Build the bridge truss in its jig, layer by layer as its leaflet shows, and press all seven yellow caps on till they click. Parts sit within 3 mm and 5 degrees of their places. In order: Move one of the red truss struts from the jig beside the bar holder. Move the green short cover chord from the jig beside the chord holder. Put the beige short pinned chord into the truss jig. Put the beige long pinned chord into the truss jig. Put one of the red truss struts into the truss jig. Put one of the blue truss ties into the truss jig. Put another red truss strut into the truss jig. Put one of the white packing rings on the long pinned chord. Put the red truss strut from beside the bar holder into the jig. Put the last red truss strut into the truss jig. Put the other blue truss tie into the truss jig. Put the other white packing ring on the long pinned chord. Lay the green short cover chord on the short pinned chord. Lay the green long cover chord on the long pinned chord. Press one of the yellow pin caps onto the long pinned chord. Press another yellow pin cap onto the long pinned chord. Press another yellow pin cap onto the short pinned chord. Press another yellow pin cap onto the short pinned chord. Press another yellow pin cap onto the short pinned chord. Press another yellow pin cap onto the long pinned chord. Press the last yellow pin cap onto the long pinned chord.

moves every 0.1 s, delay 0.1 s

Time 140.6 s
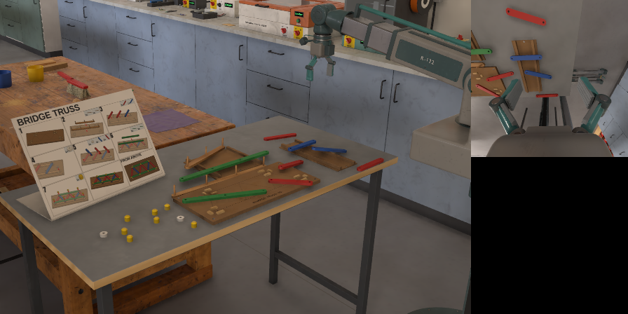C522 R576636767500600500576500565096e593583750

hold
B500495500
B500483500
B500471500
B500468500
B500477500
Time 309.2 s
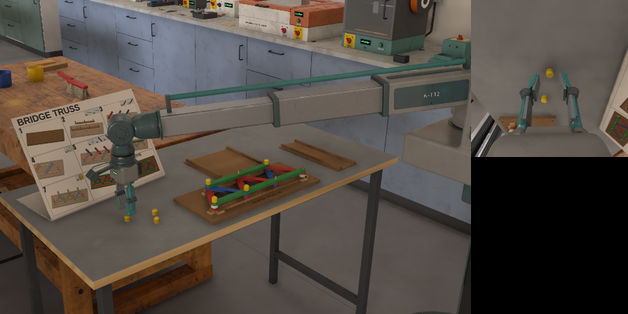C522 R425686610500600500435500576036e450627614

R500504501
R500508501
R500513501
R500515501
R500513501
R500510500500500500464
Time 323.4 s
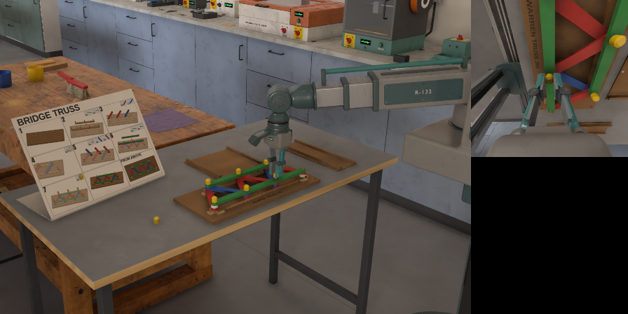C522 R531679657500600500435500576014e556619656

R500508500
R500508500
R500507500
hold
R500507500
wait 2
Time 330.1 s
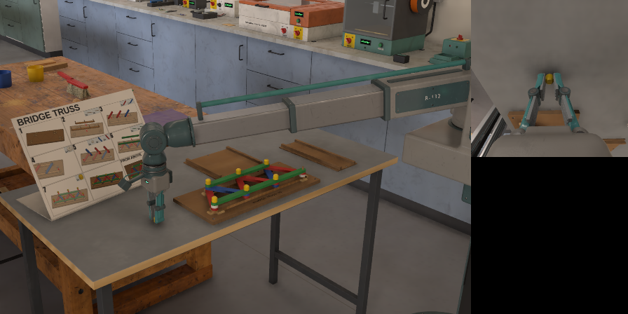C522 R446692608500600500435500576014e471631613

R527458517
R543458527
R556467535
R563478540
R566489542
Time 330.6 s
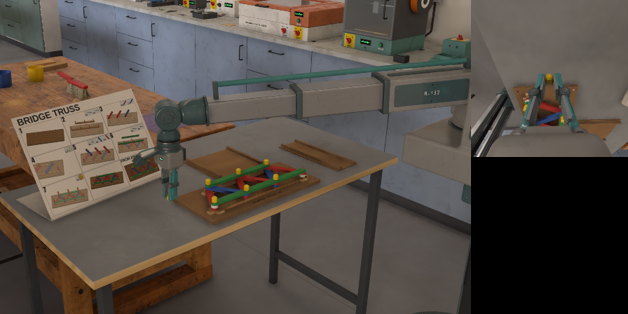C522 R458676616500600500435500576014e482618620

R567495543
R568498543
R568499543
R568500543
R568500543
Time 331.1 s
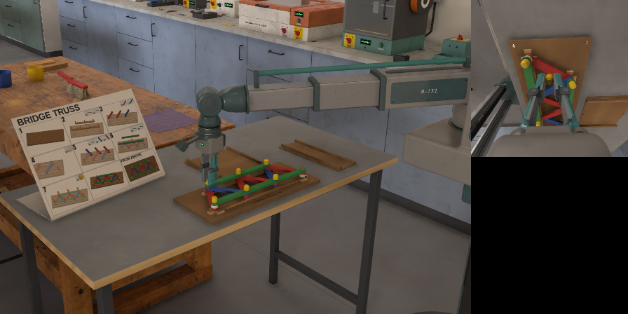C522 R484673633499600500435500576014e509615635

R568500543
R568500543
R568500543
R569500543
R569500543
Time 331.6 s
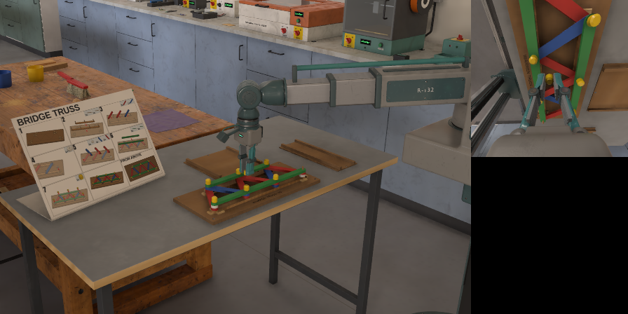C522 R511673650499600500435500576014e537615650

R569500543
R568501543
R567501542
R561502538
R552504532
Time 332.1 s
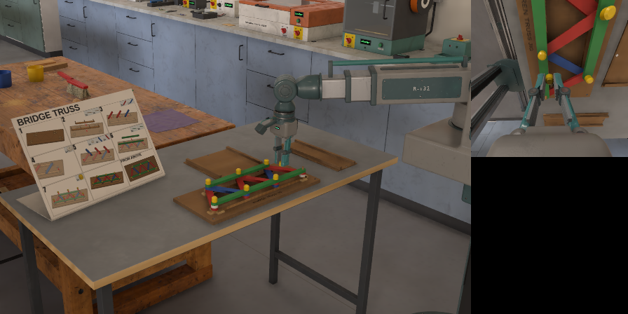C522 R536674666499600500435500576014e564615665

R538507523
R524510515
R513509508
R506508504
hold
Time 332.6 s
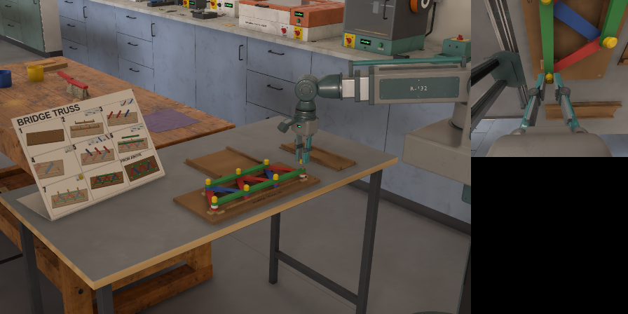C522 R554676677500600500435500576014e578617672

R500503500
R500502500
hold
hold
hold
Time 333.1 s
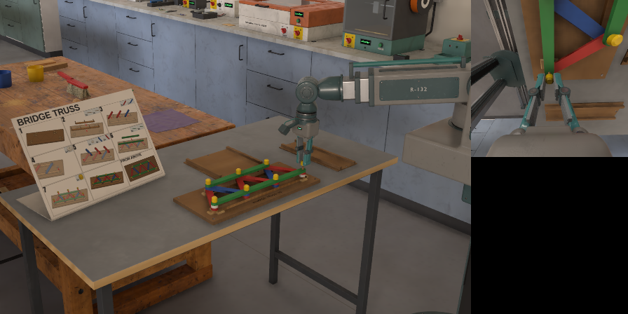C522 R554678677500600500435500576014e578618672

R499501500
R499503499
R499504499
R499505499
R500506500
R500507500
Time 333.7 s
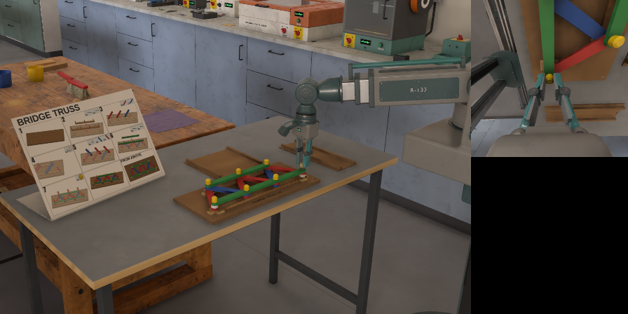C522 R554679677500600500435500576014e578619672

R500508500
R500508500
R500507500
R500507500
hold
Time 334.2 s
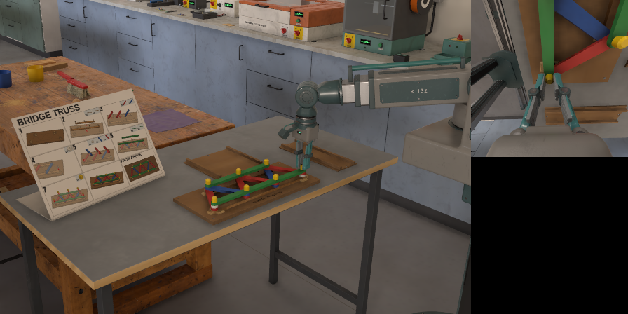C522 R554681677500600500435500576014e578621672

hold
hold
R499501500
R499497500
R499496500
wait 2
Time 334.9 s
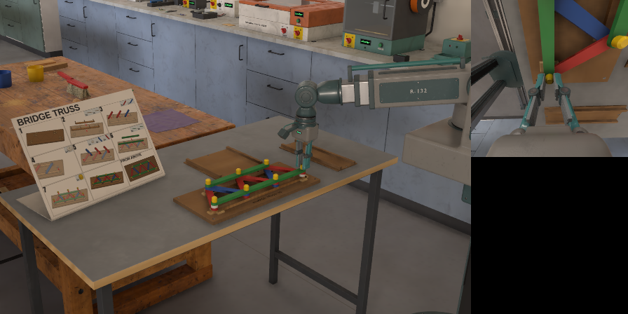C522 R554681677500600500435500576014e578621672

hold
hold
R500501500
R500503500500500500515
hold
hold
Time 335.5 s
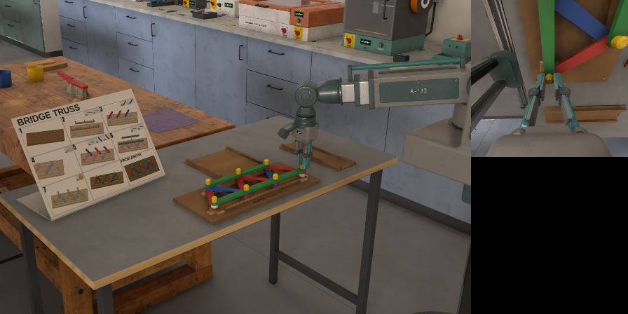C522 R554681677500600500435500576014e578620672

hold
hold
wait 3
R500497500
R500492500
R500482499
